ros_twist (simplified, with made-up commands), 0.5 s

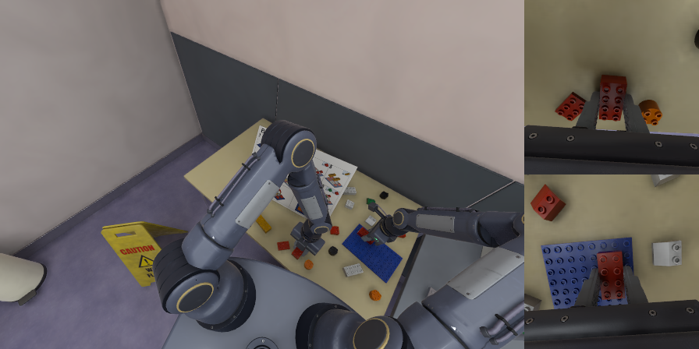R 458 -276 26, 9 17 -98, 89 -46 0, 31. L 308 -34 21, -17 7 -98, -39 -92 0, 31. Base. Camera 42 24 827, 55 21 -81, 35 -94 0

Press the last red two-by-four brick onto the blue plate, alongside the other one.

right_twist: {linear: {x: 0.001, y: 0.000, z: 0.018}, angular: {x: 0.00, y: 0.00, z: 0.00}}
right_gripper: {position: 0.041}
left_twist: {linear: {x: 0.000, y: 0.000, z: 0.000}, angular: {x: 0.00, y: 0.00, z: 0.00}}
left_gripper: {position: 0.021}
cmd_vel: {linear: {x: 0.000, y: 0.000}, angular: {z: 0.000}}
